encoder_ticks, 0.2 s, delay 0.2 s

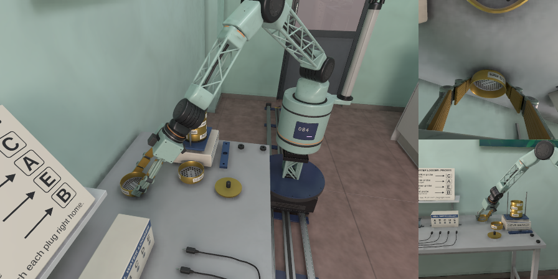R joints 37 54 84 110 -18 -88, 839 -734 35, 27 -57 -78, 91 42 0, 105. Torso joints 35. Base. Camera 1485 -329 701, -82 -16 -55, -19 98 0
2469,2663,3005,3295,1842,1046,105,35,0,0,2048

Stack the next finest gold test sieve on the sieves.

2468,2650,3013,3308,1839,1033,92,35,0,0,2048
